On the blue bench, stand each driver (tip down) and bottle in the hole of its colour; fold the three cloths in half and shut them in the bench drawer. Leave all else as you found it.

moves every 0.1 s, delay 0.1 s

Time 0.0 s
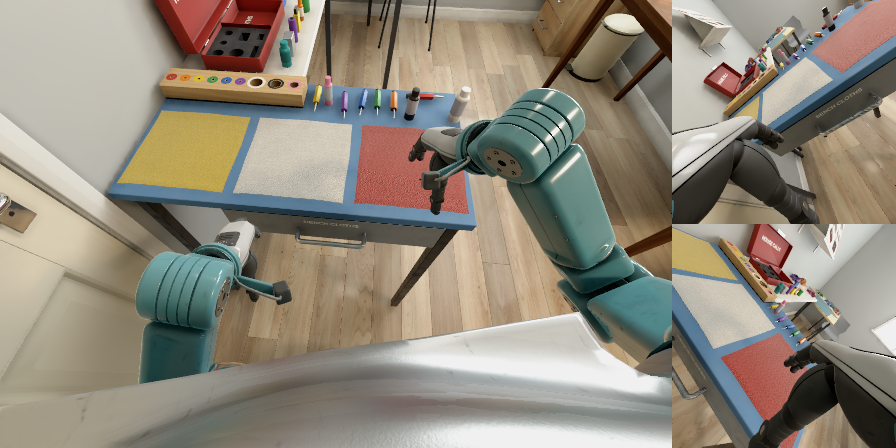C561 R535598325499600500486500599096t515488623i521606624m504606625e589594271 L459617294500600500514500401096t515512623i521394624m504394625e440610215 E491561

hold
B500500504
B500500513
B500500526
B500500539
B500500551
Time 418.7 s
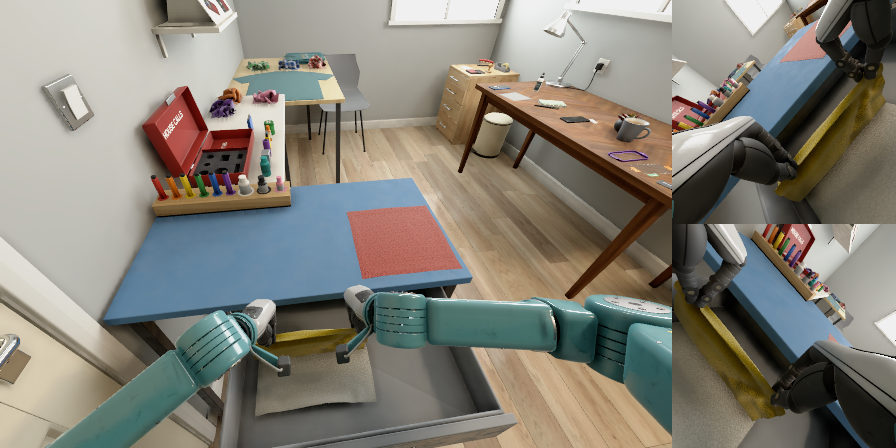C542 R506637321500600500470500595000t514539625i520550625m503549625e587585288 L462637314500600500495500400000t514458625i521452625m505449626e404605244 E492542

R499493511 L498493510
R499496510 L498496510
R499498510 L498498510
R499499509 L498499510
R499499509 L498499509
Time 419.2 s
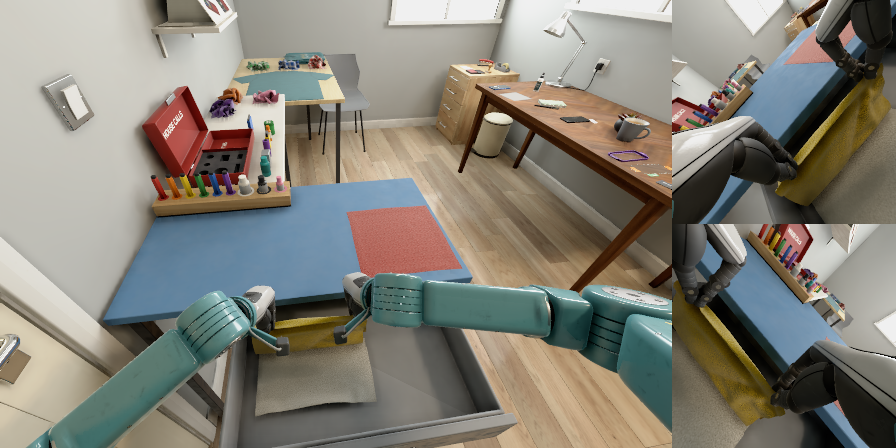C542 R506634326500600500470500595000t514539625i520550625m503549625e586583290 L461635319500600500495500400000t514458625i521452625m505449626e405604248 E492542

R500500507 L498499507
R500500505 L499500505
hold
hold
hold
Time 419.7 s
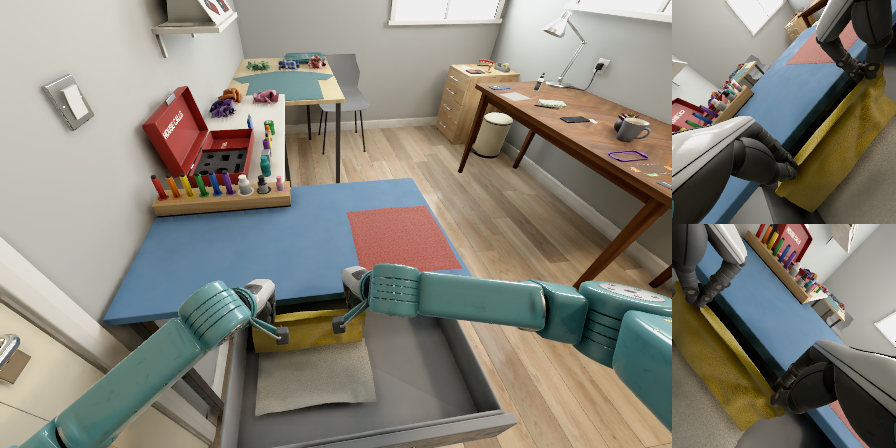C542 R505634329500600500470500595000t514539625i520550625m503549625e585582291 L461634322500600500495500400000t514458625i521452625m505449626e406603250 E492542

hold
hold
R501502500 L499502500
R501504499 L499504499
R501506497 L500506496
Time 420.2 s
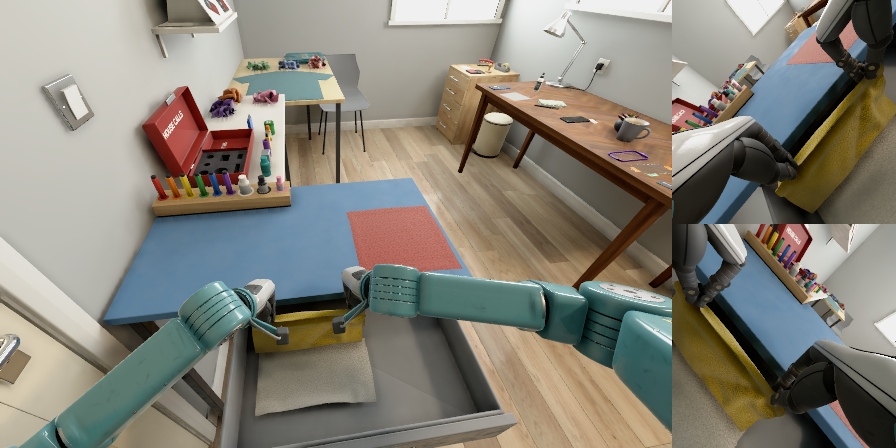C542 R505634329500600500470500595000t514539625i520550625m503549625e585583290 L461635322500600500495500400000t514458625i521452625m505449626e406603250 E492542

R501507495 L500507494
R501506492 L501506493
R502505491 L501505491
R502505490 L501505489
R502505489e504501497 L501505489
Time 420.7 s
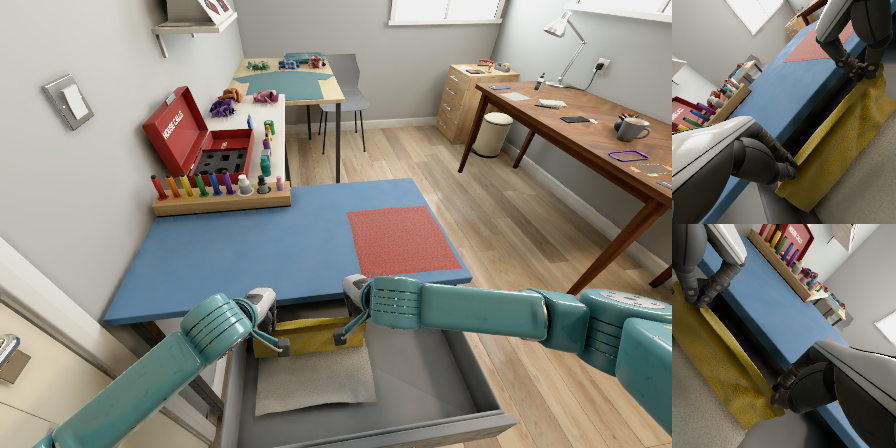C542 R506637326500600500470500595000t514539625i520550625m503549625e585584289 L461637319500600500495500400000t514458625i521452625m505449626e406605247 E492542

R502506489e503501497 L501506490
R502507490e503503496 L501507490
R502509489e503505495 L501508489
R502509489 L501509489
R502509490 L501509490
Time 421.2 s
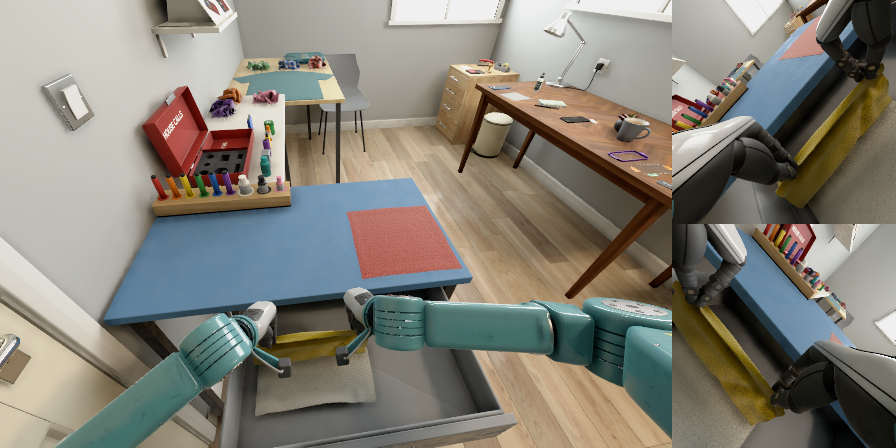C542 R507641320500600500470500595000t514539625i520550625m503549625e587586286 L462641313500600500495500400000t514458625i521452625m505449626e405606242 E492542

R501509490 L501509490
R501510491 L501510490e496500493
R502510491 L500510491
R502510491 L500511492
R501511491 L501511491
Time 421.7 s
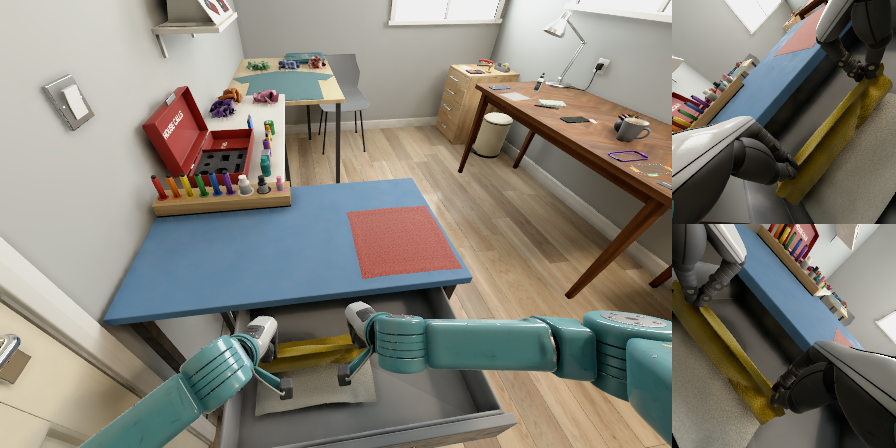C542 R507646315500600500470500595000t514539625i520550625m503549625e587589284 L462646308500600500495500400000t514458625i521452625m505449626e404607239 E492542

R501511492 L501511492
R501510493 L501510492
R501510493 L501510493
R501509493 L500510494
R501509494 L500510494
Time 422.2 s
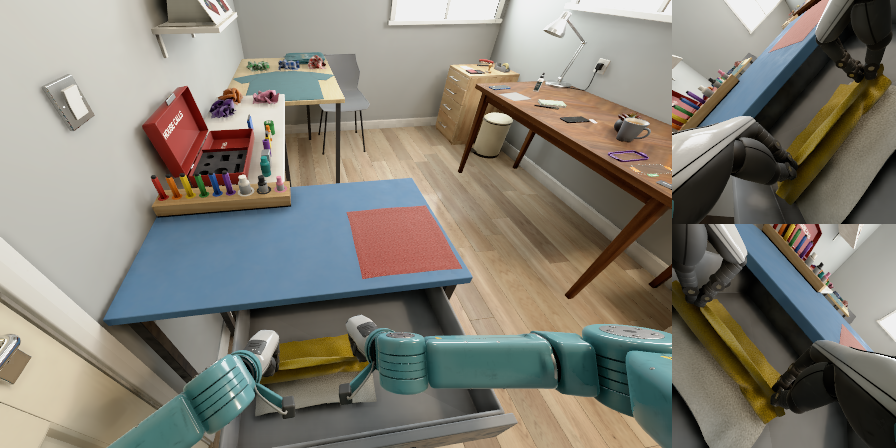C542 R508651311500600500470500595000t514539625i520550625m503549625e588591281 L463651304500600500495500400000t514458625i521452625m505449626e404608235 E492542

R501509495 L500509495
R501509495 L500508495
R501508496 L500508495
R501507496 L500507496
R501505497 L500506497
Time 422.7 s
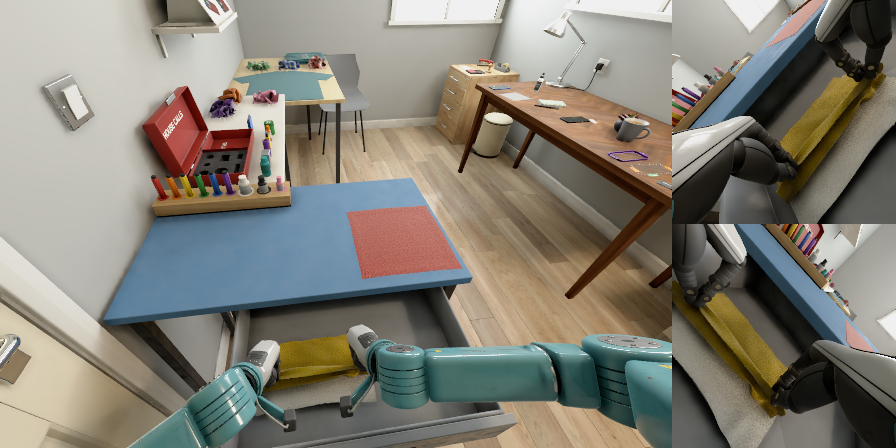C542 R508656309500600500470500595000t514539625i520550625m503549625e588593279 L463656301500600500495500400000t514458625i521452625m505449626e404609232 E492542

R501503498
hold
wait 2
L500500499
R501501498 L500501498
R501501496 L500501497
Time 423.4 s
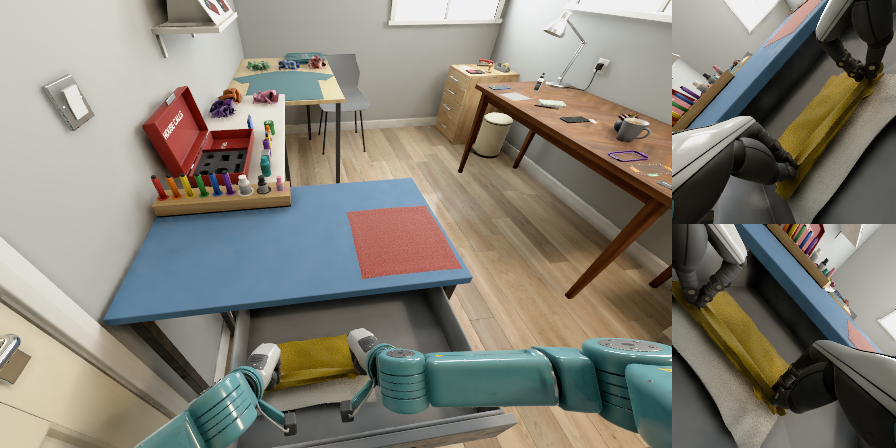C542 R508657308500600500470500595000t514539625i520550625m503549625e588594278 L463657301500600500495500400000t514458625i521452625m505449626e404609231 E492542

R501502495 L500501496
R501502495e501499500 L501502496
R501502494e501499500 L501502496
R500501495 L501501495
R500502495 L500501495
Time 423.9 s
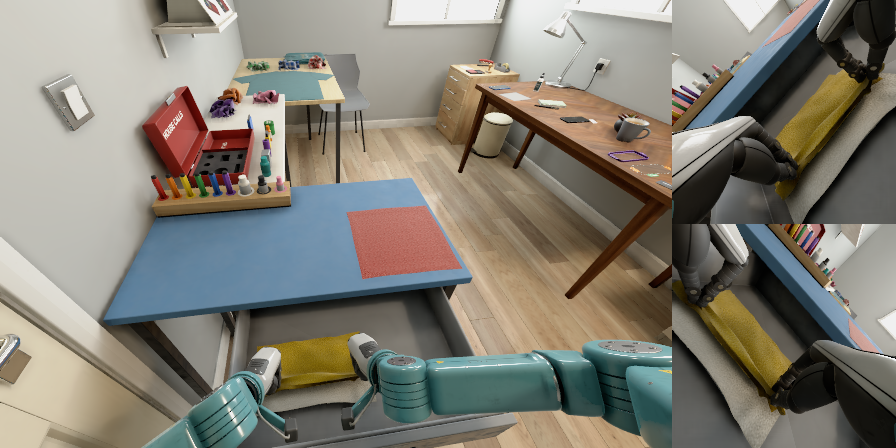C542 R508658305500600500470500595000t514539625i520550625m503549625e588594277 L464658299500600500495500400000t514458625i521452625m505449626e404609230 E492542

R500501495 L500501497
R501501496 L501501498
hold
L500500499
R500500500
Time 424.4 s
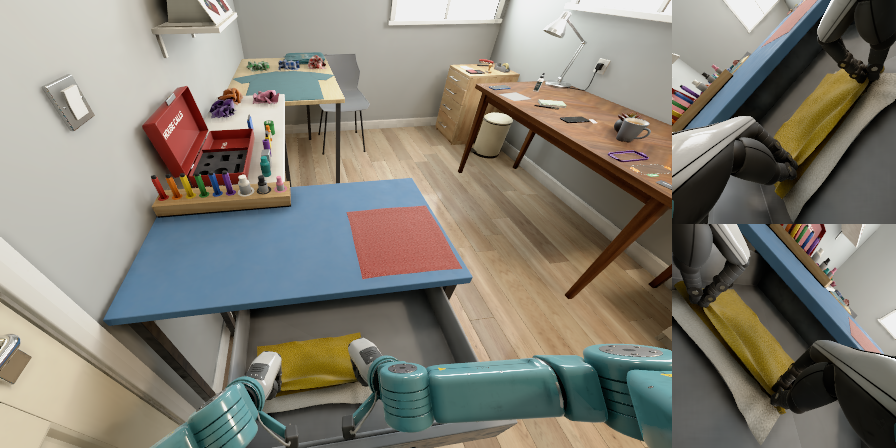C542 R509658303500600500470500595000t514539625i520550625m503549625e588595276 L464658297500600500495500400000t514458625i521452625m505449626e404609228 E492542

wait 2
Rt503521492i500486494m501496498 Lt503481492i498509496m500507496
Rt502509496i501498498m501504499 Lt502493496i500497500m499499498
Rt501496499i500507499m501511500 Lt501508499i500489501m499489500
Rt500490500i499514501m500511500 Lt501512500i500489500m500489500
Rt501488500i498515500m500513501 Lt502515501i500486501m501489500
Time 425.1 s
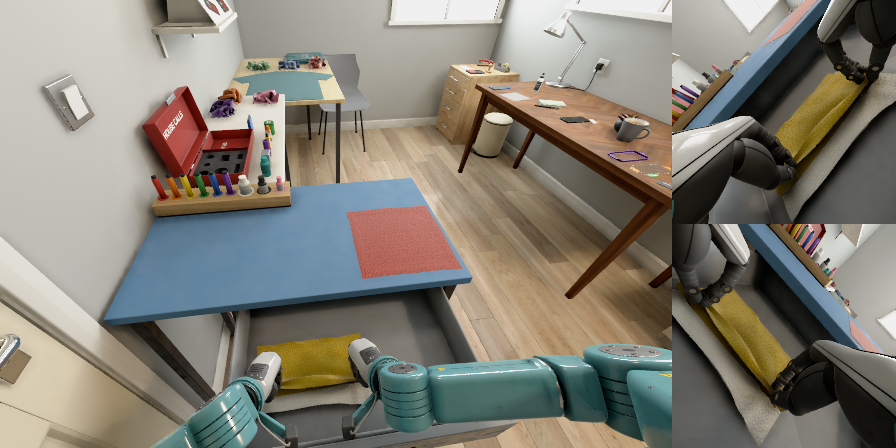C542 R509658303500600500470500595001t515539624i522554625m504556624e588595276 L464658297500600500495500400000t514460624i521446625m504443626e404609228 E492542

Rt500492500i499509500m500507501 Lt500508501i500491500m500494500
Rt500497500 Lt500503500i500495500m500498500
Ri500499500 Li500499500
hold
Rt500501500
R500500499 L500500499
R500500497 L501500497
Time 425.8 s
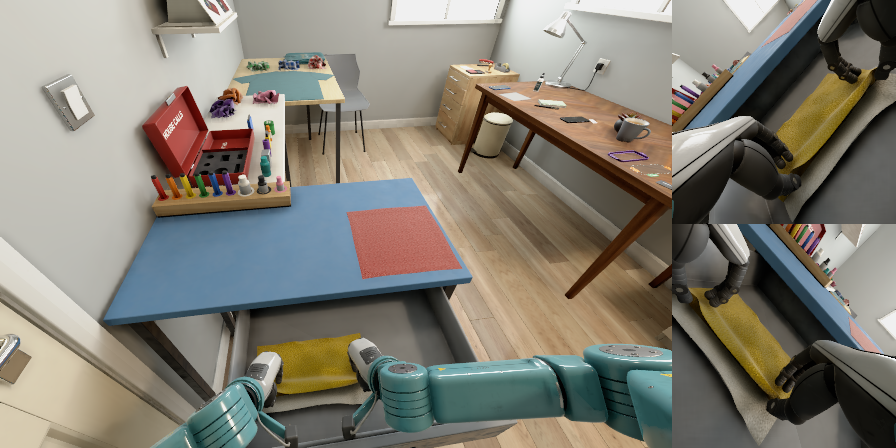C542 R509658303500600500470500595020t515529624i521564625m504565626e588595276 L464658297500600500495500400020t515470624i521435626m504436626e404609228 E492542

R500500495 L501500495
R501500494 L501500494
R501500493 L500500493
R501499493 L501500493
R501498493 L501499493
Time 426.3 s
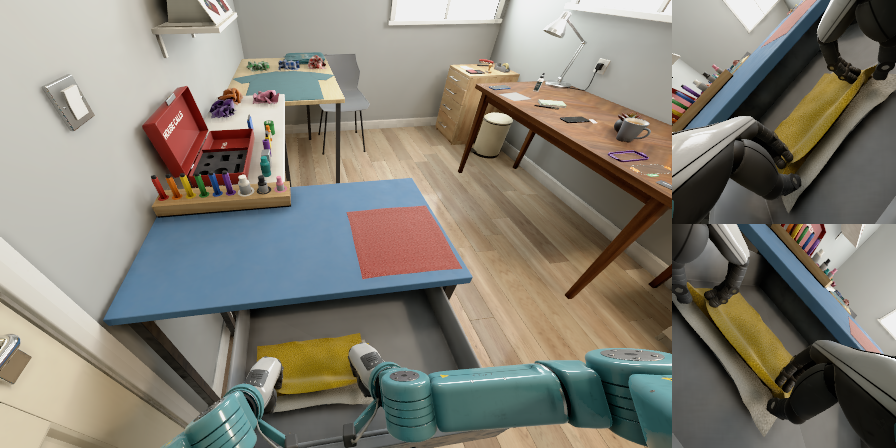C542 R509658300500600500470500595020t515529624i521564625m504565626e589595275 L464658294500600500495500400020t515470624i521435626m504436626e404610226 E492542

R501498493 L501497494
R501495495 L501495495
R501491497 L501491496
R500488499 L500487498
R500484500 L499484501e497498507
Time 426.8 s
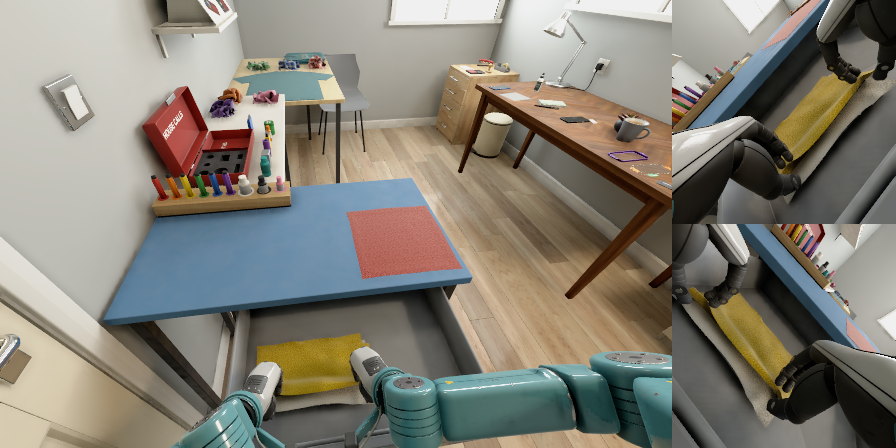C542 R509655298500600500470500595020t515529624i521564625m504565626e590596274 L465655291500600500495500400020t515471624i521435626m504436626e403610225 E492542

R500481503 L499481504
R499480505e501492509 L500480506
R499484505e500493509 L500484505
R499492503 L500492502
hold
